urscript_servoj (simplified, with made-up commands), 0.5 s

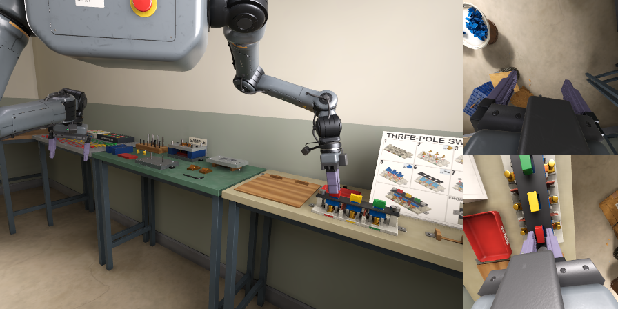R joints 68 3 114 107 61 -24 -71, 177 -585 75, -13 -18 -98, -82 57 0, 24. L joints -23 15 3 129 14 -100 13, 314 358 116, 10 20 -97, 38 -91 -15, 94. Torso joints 547. Base. Camera -573 -210 334, 98 -4 -21, -3 -100 5
right: servoj([1.1947, 0.0542, 1.9952, 1.8739, 1.0662, -0.4134, -1.2331])
right: rq_move(189)
left: servoj([-0.4083, 0.2577, 0.0493, 2.2489, 0.2399, -1.7536, 0.2184])
left: rq_move(0)
set_torso([0.547])
set_base([0.000, 0.000, 0.0000])

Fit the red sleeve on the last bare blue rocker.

right: servoj([1.3241, -0.0187, 1.9685, 2.2374, 1.1805, -0.5853, -1.5103])
right: rq_move(50)
left: servoj([-0.4082, 0.2578, 0.0494, 2.2497, 0.2398, -1.7547, 0.2184])
set_base([0.000, 0.000, -0.0001])
